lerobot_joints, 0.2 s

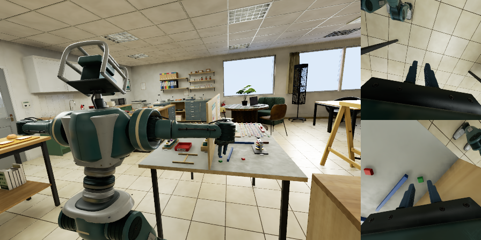R joints 70 74 -75 78 -88 77 -44, 474 -492 68, 11 13 -99, -73 69 0, 32. L joints 72 94 -76 130 -92 86 37, 301 380 112, 0 0 -100, -2 100 0, 19. Torso joints 412. Base. Camera -536 -543 492, 94 30 -19, 29 -96 -7
{"right_j1.pos": 69.8, "right_j2.pos": 73.6, "right_j3.pos": -75.5, "right_j4.pos": 78.4, "right_j5.pos": -87.5, "right_j6.pos": 77.0, "right_j7.pos": -43.6, "right_grip.pos": 29, "left_j1.pos": 72.0, "left_j2.pos": 94.5, "left_j3.pos": -76.4, "left_j4.pos": 130.3, "left_j5.pos": -91.9, "left_j6.pos": 85.6, "left_j7.pos": 37.5, "left_grip.pos": 17, "t1.pos": 412.2, "forward.pos": 0.0, "left.pos": 0.0, "turn_left.pos": 0.0}

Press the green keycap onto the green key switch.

{"right_j1.pos": 68.7, "right_j2.pos": 72.6, "right_j3.pos": -75.6, "right_j4.pos": 77.6, "right_j5.pos": -87.4, "right_j6.pos": 74.6, "right_j7.pos": -41.6, "right_grip.pos": 29, "left_j1.pos": 72.0, "left_j2.pos": 94.5, "left_j3.pos": -76.4, "left_j4.pos": 130.3, "left_j5.pos": -91.9, "left_j6.pos": 85.6, "left_j7.pos": 37.4, "left_grip.pos": 17, "t1.pos": 412.2, "forward.pos": 0.1, "left.pos": 0.3, "turn_left.pos": 0.0}
